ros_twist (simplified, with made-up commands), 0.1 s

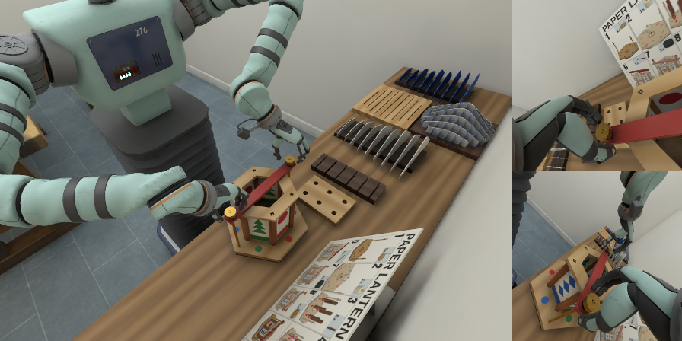R 490 -72 201, 0 2 -100, 8 100 2, 40, tips 13 13 104, 20 66 105, 5 66 105. L 482 147 206, 0 1 -100, -85 -53 0, 42, tips 13 -12 104, 20 -66 105, 5 -67 105. Base. Camera 785 -234 689, -51 44 -74, 70 71 -7

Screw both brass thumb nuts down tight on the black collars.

right_twist: {linear: {x: 0.000, y: 0.000, z: 0.000}, angular: {x: 0.00, y: 0.00, z: 0.00}}
right_gripper: {position: 0.041}
right_thumb: {thumb_x: 0.000, thumb_y: 0.000, thumb_z: 0.000}
right_index: {index_x: 0.000, index_y: 0.000, index_z: 0.000}
right_middle: {middle_x: 0.000, middle_y: 0.000, middle_z: 0.000}
left_twist: {linear: {x: 0.003, y: -0.003, z: -0.006}, angular: {x: 0.00, y: 0.00, z: 0.00}}
left_gripper: {position: 0.042}
left_thumb: {thumb_x: 0.000, thumb_y: 0.000, thumb_z: 0.000}
left_index: {index_x: 0.000, index_y: 0.000, index_z: 0.000}
left_middle: {middle_x: 0.000, middle_y: 0.000, middle_z: 0.000}
cmd_vel: {linear: {x: 0.000, y: 0.000}, angular: {z: 0.00}}
